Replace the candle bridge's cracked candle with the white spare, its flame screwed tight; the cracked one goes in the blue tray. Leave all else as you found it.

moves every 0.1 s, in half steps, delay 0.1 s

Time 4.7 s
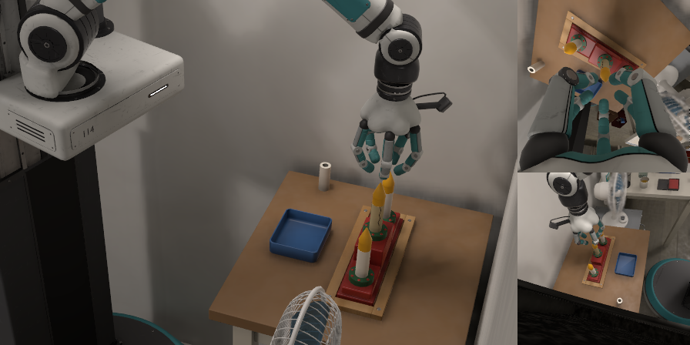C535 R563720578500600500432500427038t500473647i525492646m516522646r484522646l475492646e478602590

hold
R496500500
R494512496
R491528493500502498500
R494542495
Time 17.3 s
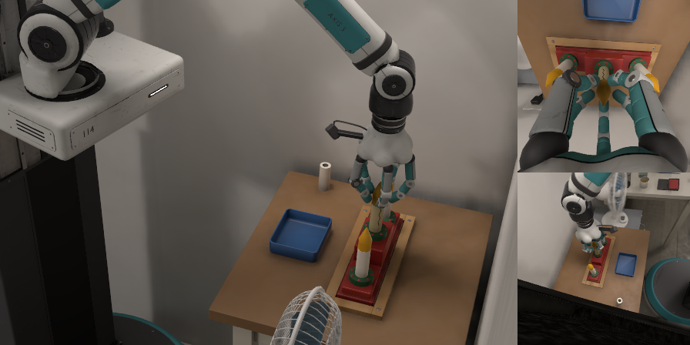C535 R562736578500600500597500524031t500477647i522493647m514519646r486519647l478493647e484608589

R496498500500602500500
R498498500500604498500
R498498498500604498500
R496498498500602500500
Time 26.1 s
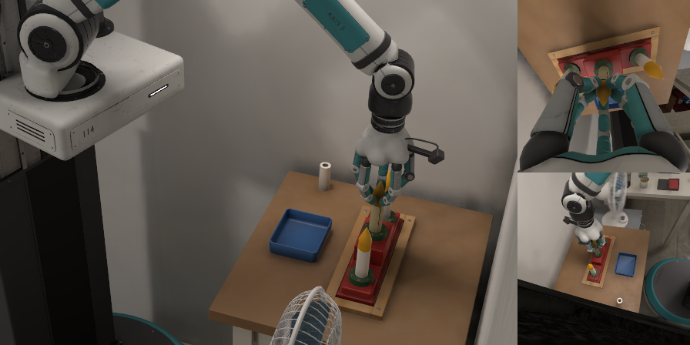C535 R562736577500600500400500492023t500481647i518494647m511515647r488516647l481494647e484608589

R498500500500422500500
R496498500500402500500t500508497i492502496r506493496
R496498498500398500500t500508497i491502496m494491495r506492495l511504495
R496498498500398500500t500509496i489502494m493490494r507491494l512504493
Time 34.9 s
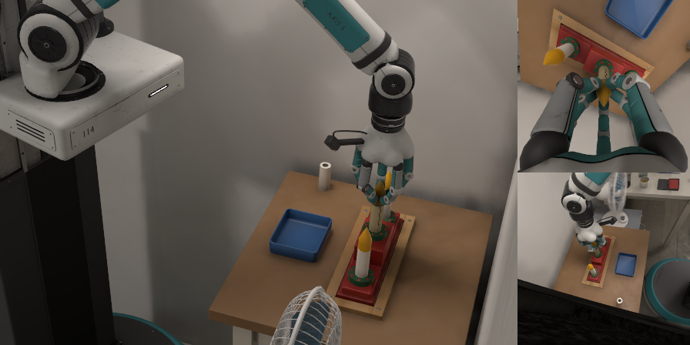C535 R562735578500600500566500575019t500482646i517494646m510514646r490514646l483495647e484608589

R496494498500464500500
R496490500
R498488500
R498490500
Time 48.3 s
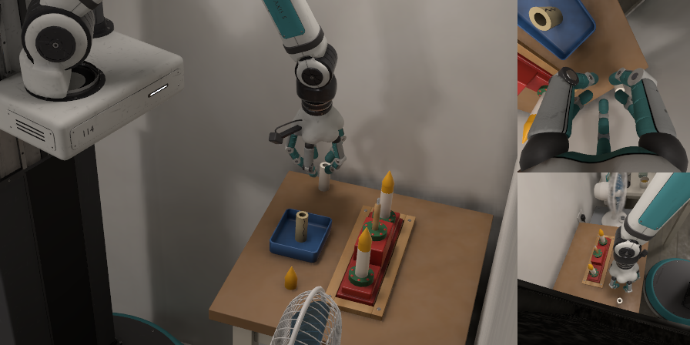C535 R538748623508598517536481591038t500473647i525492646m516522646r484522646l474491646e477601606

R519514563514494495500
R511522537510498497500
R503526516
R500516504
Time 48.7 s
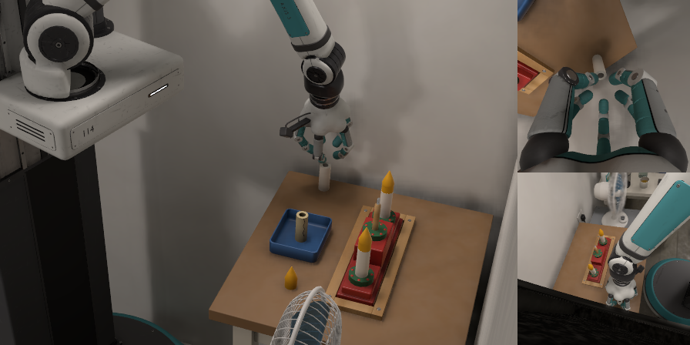C535 R542751638510596527532471590038t500473647i525492646m516522646r484522646l474491646e481605610

R496504500
hold
hold
R498520496
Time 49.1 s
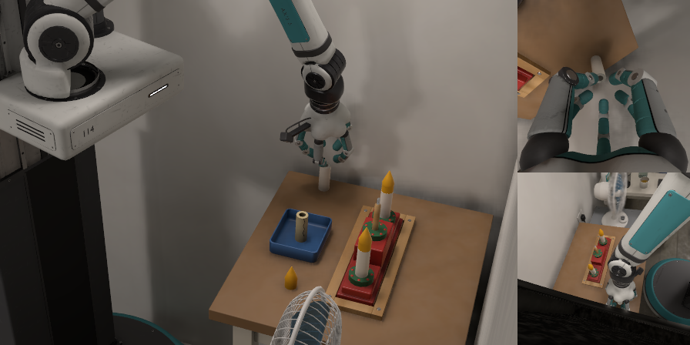C535 R542753638510596528532470590038t500473647i525492646m516522646r484522646l474491646e482607611

R498542494
R498552494
R498552498t500502500i499500500m499499500r501499500
R496542500t500505500i496501500m497496500r503496500l504502500
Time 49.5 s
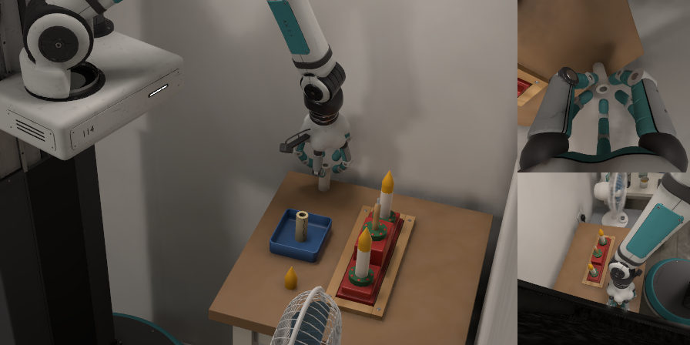C535 R542761637510596528532470590038t500473647i525492646m516522646r484522646l474491646e487612611

R496530500t500509500i493502500m495493500r505493500l507503500
R498514500t500511500i490503500m494491500r506491500l510504500
Rt500505500i496501500m497496500r503496500l509503500
Rt500501500i495502500m497495500r502498500l505501500
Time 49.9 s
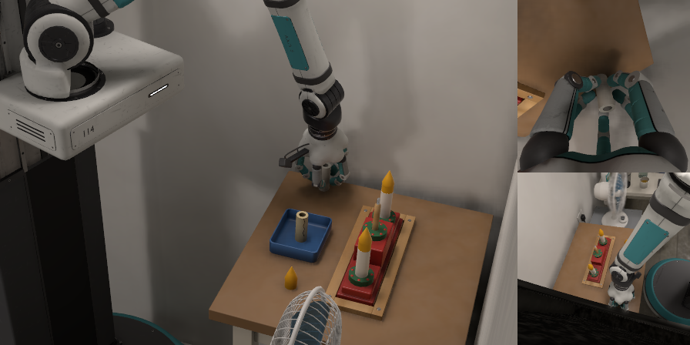C535 R542769638510596528532470590024t500481647i520494647m512517647r488516647l480494646e490618612

Rt500503498i498501499m498497498r502497498l501500499
Rt500507497i494502497m495493496r505493496l505501497
Rt500509496i492503495m493492494r506491494l507503495
R498496498l508503496
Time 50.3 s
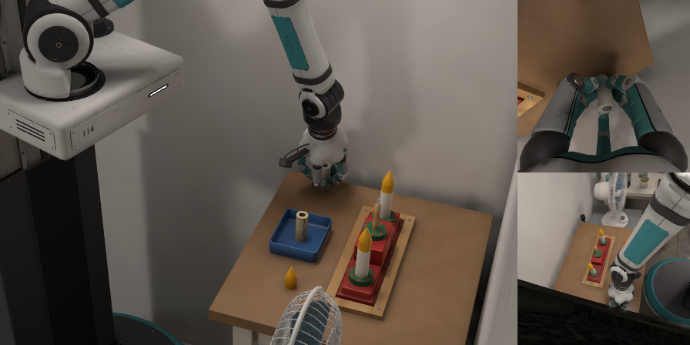C535 R542769638510596528532470590020t500482647i516495646m511515647r489515647l483494646e490618612

R498478498m494492495r506492495
R498456498
R499436492t500508496l508503496
R503424482i493502496l508504495
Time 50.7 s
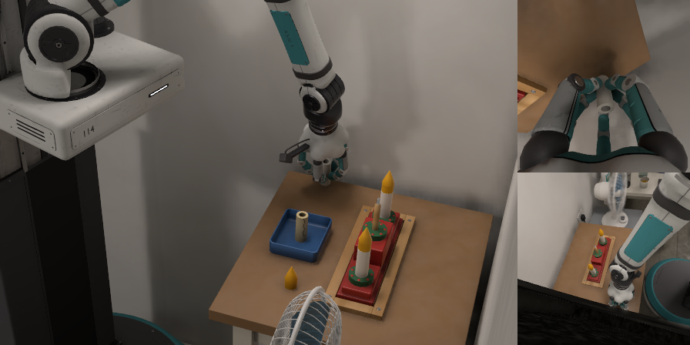C535 R542764637510596528532470590020t500483647i516495646m511515647r489514646l484494646e488614611

R511426461t500509496i492502496m494491495r507491495l509504495
R517434440498500500500t500510495i491502495m493490494r507490494l510504494
R522444426
R526452420m492490493
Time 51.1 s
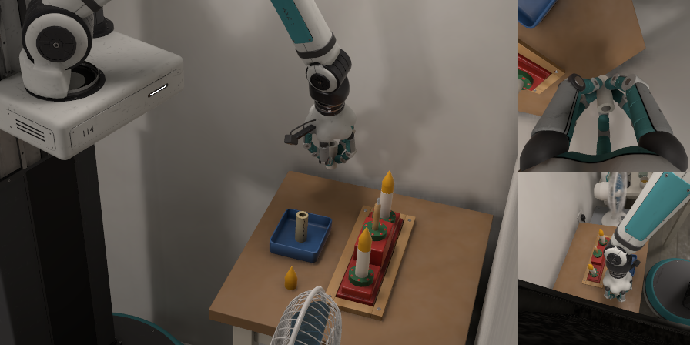C535 R545748629510596527532471590019t500483647i516495646m511514647r490514646l484495646e481604605

R525456418
R525454418
R523456418
R525456418
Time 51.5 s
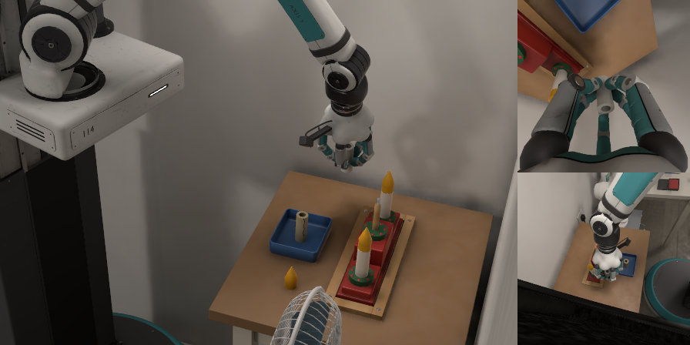C535 R551738611510596527532471590019t500483647i515495645m511514646r489514646l484494646e478601596

R525454418
R525454418
R524456420
R522462424500500500500
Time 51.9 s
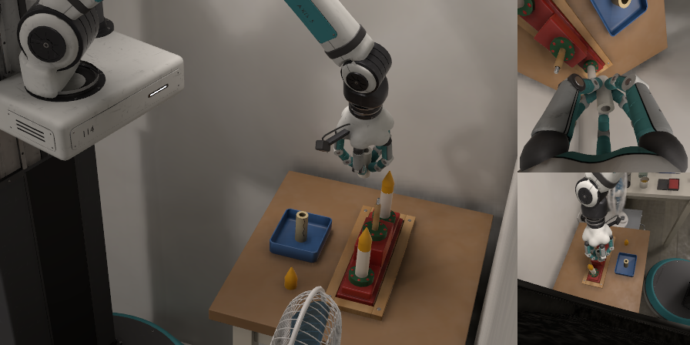C535 R557729593510596527532471590019t500483647i515495645m511514646r489514646l484494646e476600588

R517478436
R512494453
R508510473
R501520490
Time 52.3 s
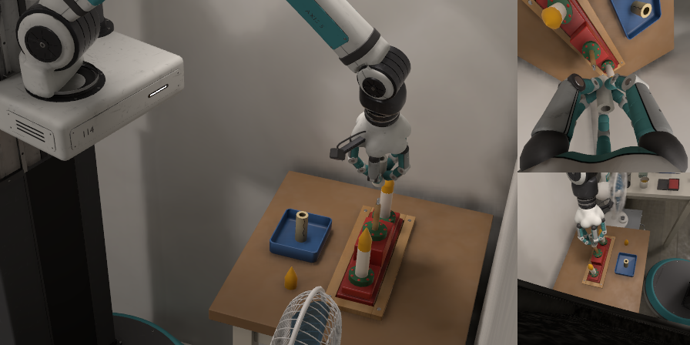C535 R562724578510596527532471590019t500483647i515495645m511514646r489514646l484494646e478603582

R498514498m493490494l509505494
hold
hold
R498500500496500500500
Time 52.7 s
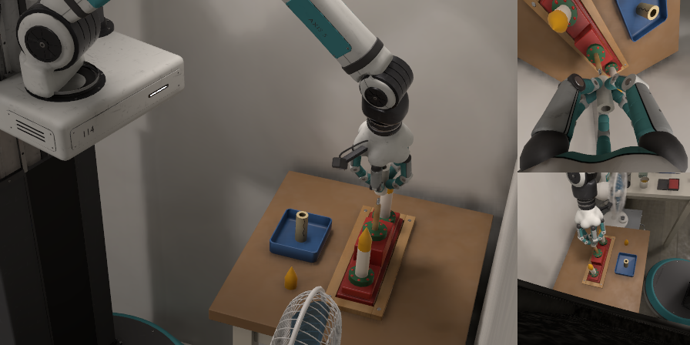C535 R562727577510596527532471590019t500483647i515495645m511514646r489514646l484495646e478604581

R498504502490500501500
R496506502484500503500
R496504502482500503500
R498502502484500501500
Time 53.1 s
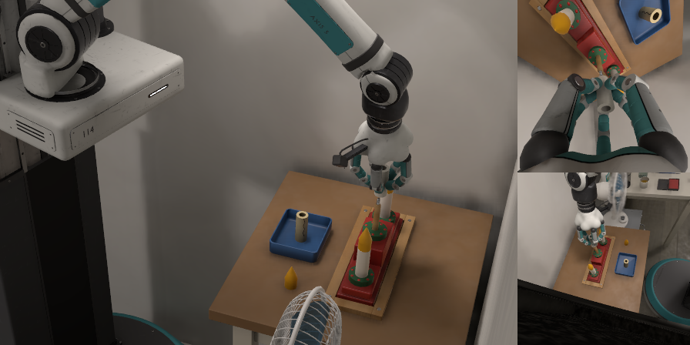C535 R562728577509597521532478592019t500483647i515495645m511514646r490514646l484495645e479604583

R496502502490500501500
hold
hold
hold
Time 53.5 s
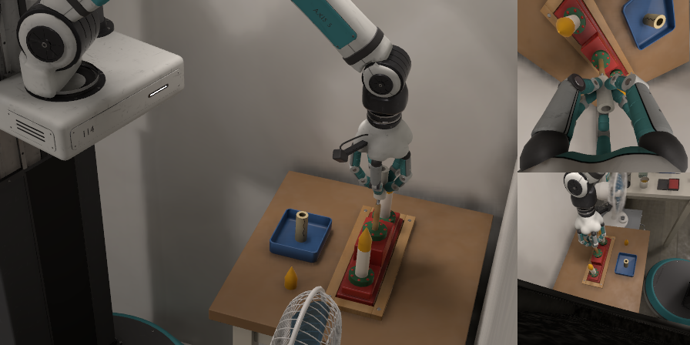C535 R562729577508599513533485593019t500483647i515495645m511514646r490514646l484495645e479603585

R498500498t500511494i491502496
R496504498
R496506496
R496508498
R496508498
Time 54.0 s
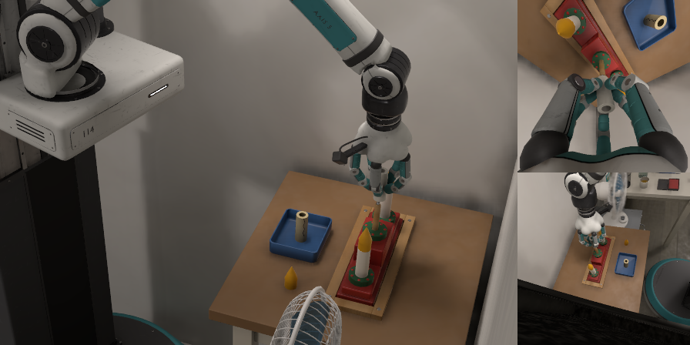C535 R562730577508599513532485593019t500483647i515495646m511514646r490514646l484495645e479604585

R496508500
R496506500
R498506500
R498508498
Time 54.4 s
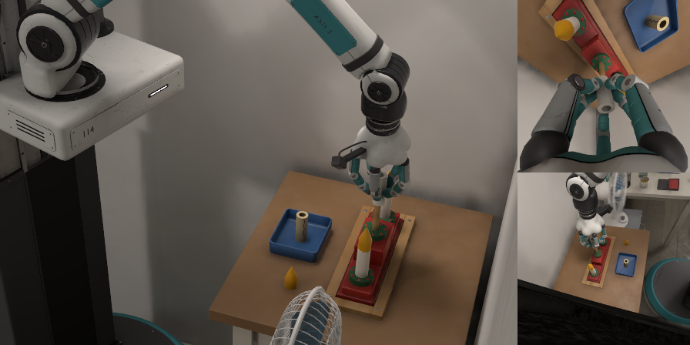C535 R562732577508599513532485593019t500483647i515495646m511514646r490514646l484495645e480605585

R498508498
R496508500
R496508500
R498506498
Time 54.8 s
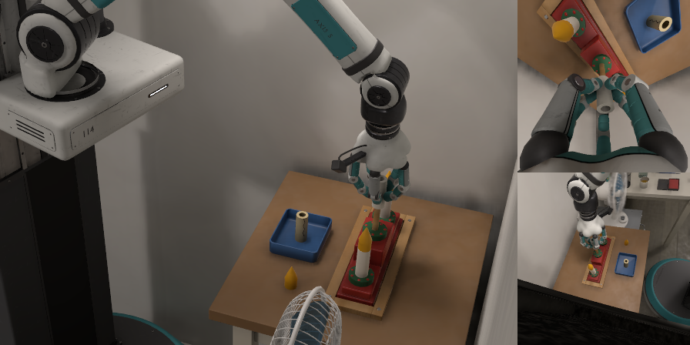C535 R562735577508599513532485593019t500483647i515495646m511514646r490515646l484495645e481606585

hold
hold
R496512500498500500500
R496528500
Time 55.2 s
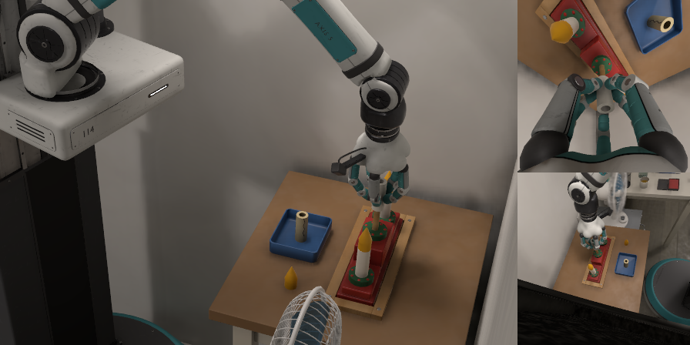C535 R562736577508599513532485593019t500483647i515495646m511514646r490515646l484495645e482607585

R498534498i491502495r506489494l509504495
R498534498
R498532500500500500500
R496528500
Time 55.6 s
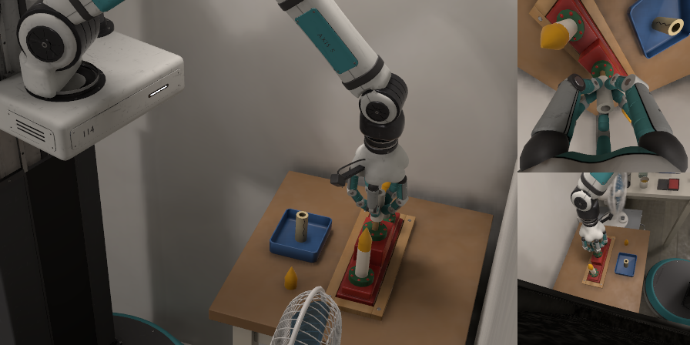C535 R562744577507599513532486594019t500483647i515495646m511514646r489514646l484495645e486612584

R498522498
R498516498t500508496i493501497m495492496r505492496l507503497
R496508498t500503499i498500499m498497499r502497499l502501499
Rt500499500i501500500m500501500r499500500l500500499
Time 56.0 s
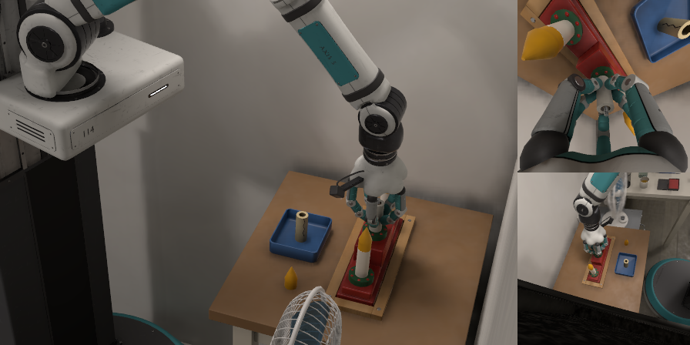C535 R562749577507599513533486593019t500483647i515495646m511515647r489515647l484495646e487614584

Rl499500500
Rt500499500i501499500m500500499r500500499
Rt500499500i501499500m501500499r500500499l499500500
R498498500t500497500i503499500m502502500r499502500l497499500
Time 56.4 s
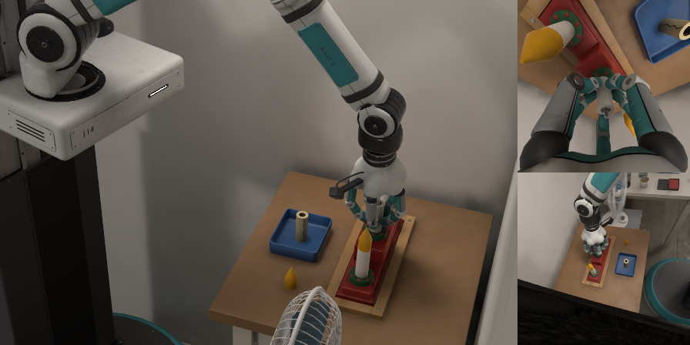C535 R562749577507599512533486594023t500482647i517495646m512516647r488516647l482494646e487614584

Rt500493500i507498500m504505500r496505499l493497500
Rt500492500i508498501m505506500r495507500l492497501
Rm503504500r497504500l494498501
hold
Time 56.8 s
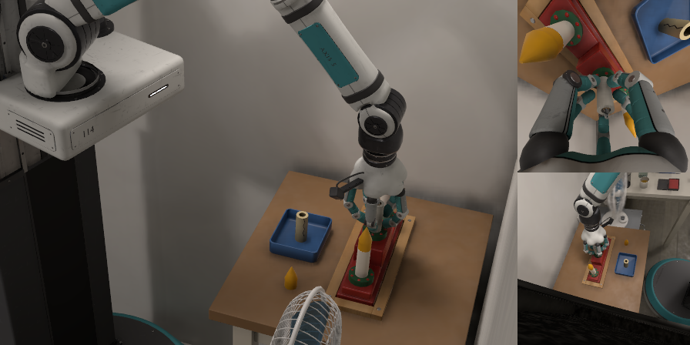C535 R562749577507599512532486594033t500476647i522493646m515520647r485520646l477492646e487614584

Rl499500500
hold
hold
R496476500
R496454500
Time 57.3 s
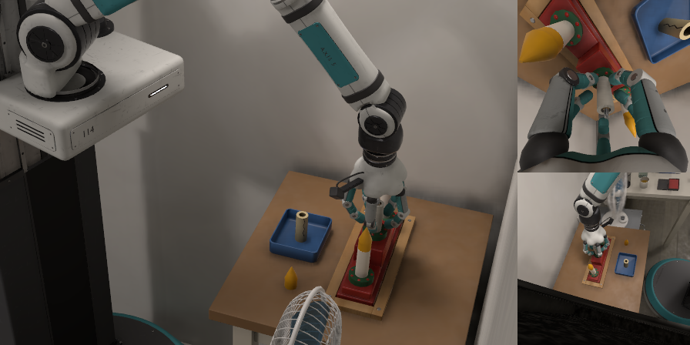C535 R562749577507599512532486594038t500473647i525492647m516522647r484522647l474492646e487614584

R498440500
R498436498
R492438497
R481448493
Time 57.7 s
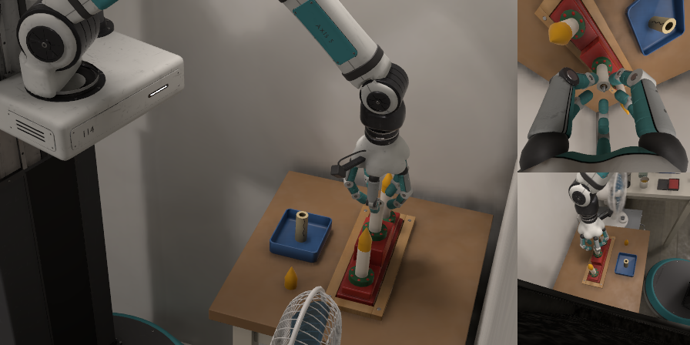C535 R562736577507599512533486594038t500473647i525492647m516522647r484522647l474492646e482607585

R465476485496498502500
R448504476494498502500
R431524469494498502500
R419536464492496503500
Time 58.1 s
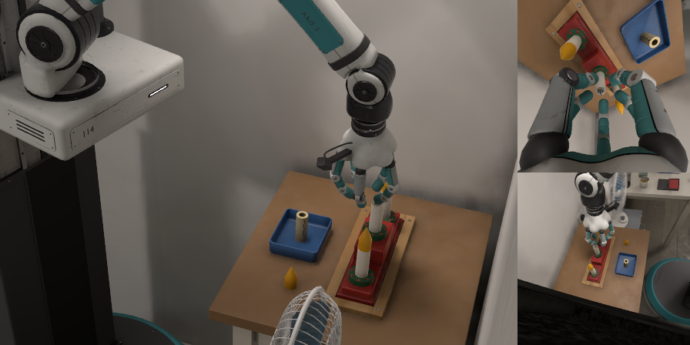C535 R553733573506599510532489594038t500473647i525492647m516522647r484522647l474492646e477601584

R415538463492496505500
R415540463492498505500
R417542463492498505500
R419544466492496505500
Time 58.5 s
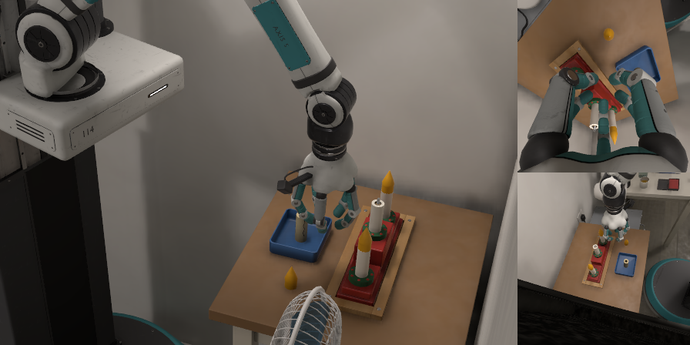C535 R535742564503600504530495595038t500473647i525492647m516522647r484522647l474492646e473599581

R436554473492498505500
R454562482
R475554490498500502500
R490536495
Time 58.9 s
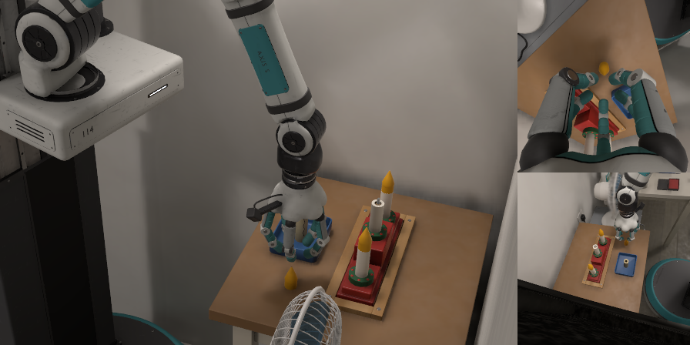C535 R522755559500600501529499596038t500473647i525492647m516522647r484522647l474492646e475602577

R496516498
hold
hold
R496518498
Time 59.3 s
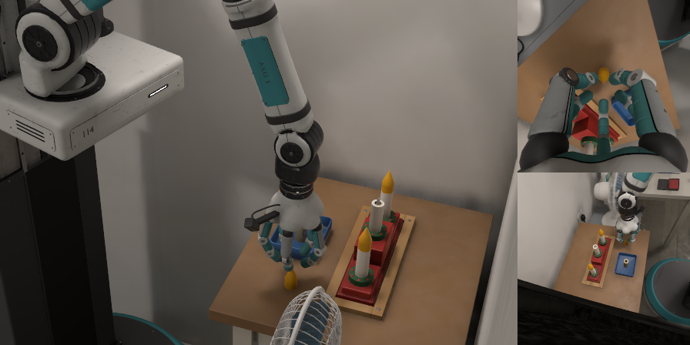C535 R522758559500600500528500596038t500473647i525492647m516522647r484522647l474492646e478605575

R496540498
R496550498
R496550498t500503500i498500500m499499500r501499500l501500500
R496540498t500506500i495501500m497496500r503496500l505501500
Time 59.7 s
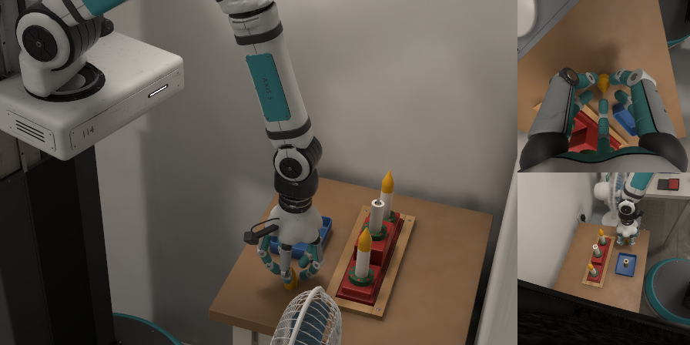C535 R522767558500600500528500596038t500473647i525492647m516522647r484522647l474492646e482610573

R498528498t500509500i491503500m495493500r505493500l508502500
R496514500t500506500m493491500r507491500l510503500
Rt500506500m497496500r503496500l505502500
Rt500505500i495502500m496496500r504495500l505502500
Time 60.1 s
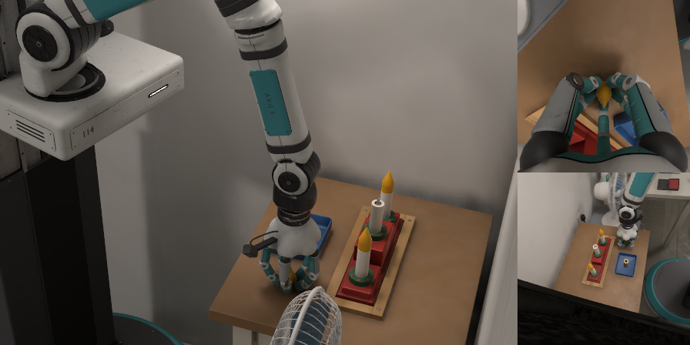C535 R521773558500600500528500596022t500481647i518494647m511515647r488515647l482494647e485616572

Rt500504498i496501498m497497498r503497498l503501498
Rt500506496i491503495m494492495r506492495l508503496
Rt500509494i487504492m492489492r508488491l512504493
hold
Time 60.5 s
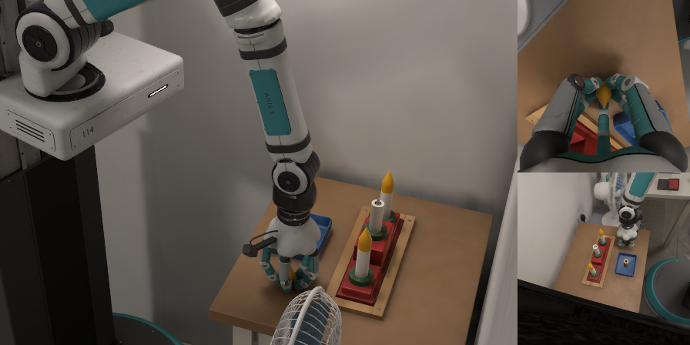C535 R521773558500600500528500596020t500483647i516495647m510514647r489515647l483494647e485616572

hold
R498476498r508490493
R500450500
R511428507
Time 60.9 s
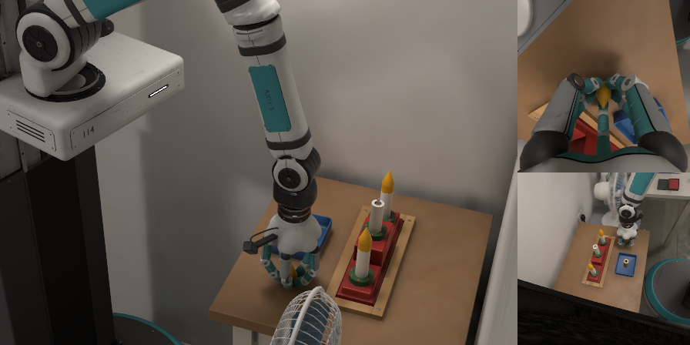C535 R522769558500600500528500596019t500483647i516495647m510514646r489514646l483494646e484614572

R527418514
R546420522
R563428529
R571434532
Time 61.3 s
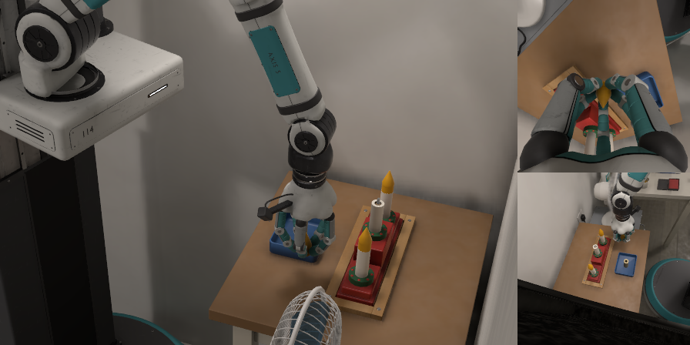C535 R529752562500600500529500596019t500483647i516495647m510514646r489514646l483494646e478604578

R571438534
R571438534
R571438534
R571440534
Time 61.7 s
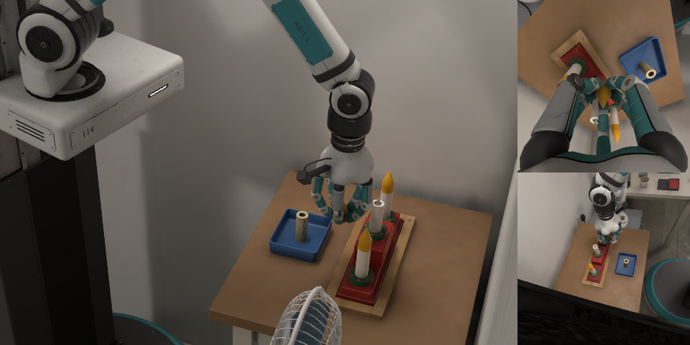C535 R546739570500600500529500596019t500483647i516495647m510514646r489514646l483494646e477602584

R567444533
R554462526
R540482519
R521504510
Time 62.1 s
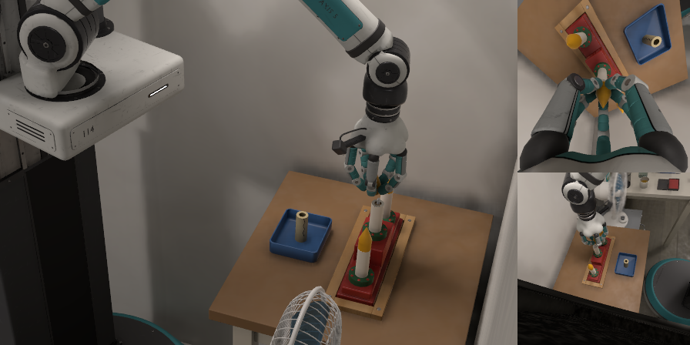C535 R560729576500600500529500596019t500483647i516495647m510514646r489514646l483494646e479603588

R508518503i488502493m494490494r509491493l511505493
R502514502
hold
hold
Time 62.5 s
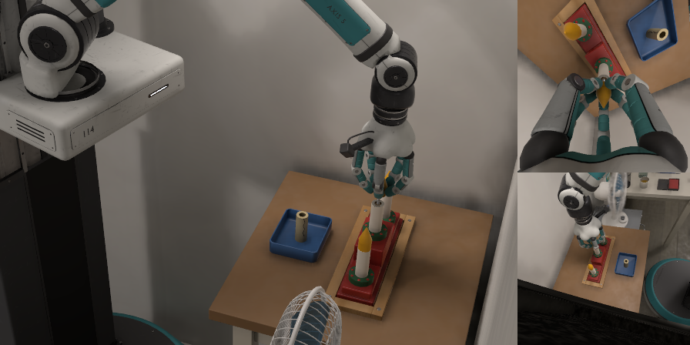C535 R562732578500600500528500596019t500483647i516494646m511514646r490514646l483495646e482606589

hold
R496498498
R496502498i488504493r507490494l511503494
R496506498
R496508498
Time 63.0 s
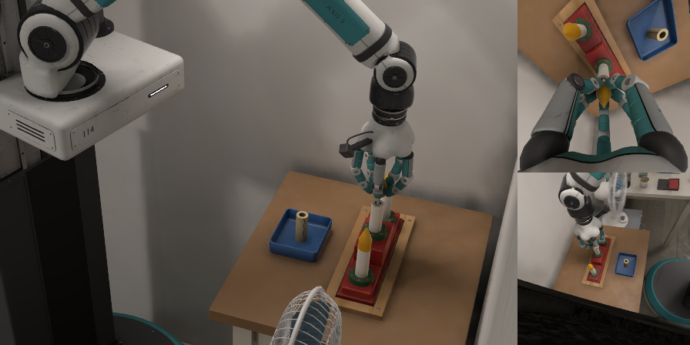C535 R562732577500600500528500596019t500483647i516494646m511514646r490514646l483495646e483607589

R496508498
R498508500
R498508500
R498506500
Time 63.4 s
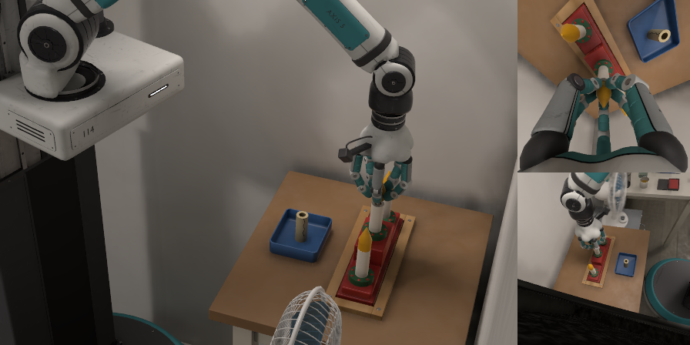C535 R562734577500600500528500596019t500483647i516495646m511514646r490514646l483494646e483608589

R496506500
R496508500
R498508498
R498498500
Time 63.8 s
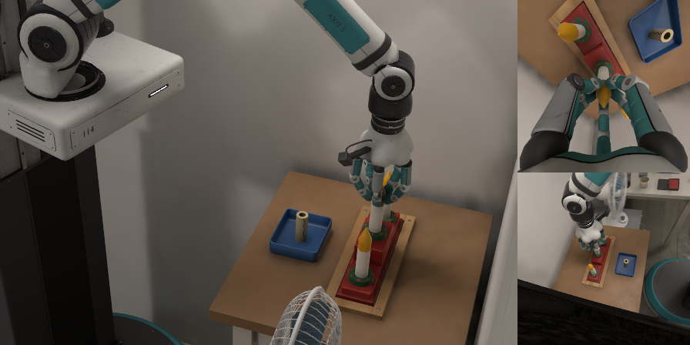C535 R562736577500600500528500596019t500483646i516495646m511514646r490514646l483494646e484609589

R496496500
hold
hold
Ri489503495m492491494
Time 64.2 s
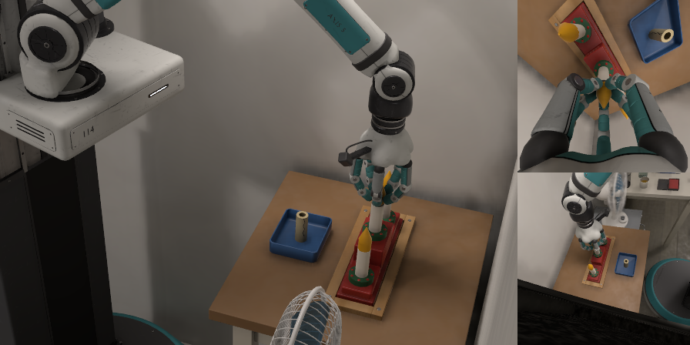C535 R562736577500600500528500596019t500483646i516495646m511514646r490514646l483494646e484608589

hold
R498498500500502500500
R498498500500534500500
R498498500500576498500
R498500500500598498500
R498500500500602500500
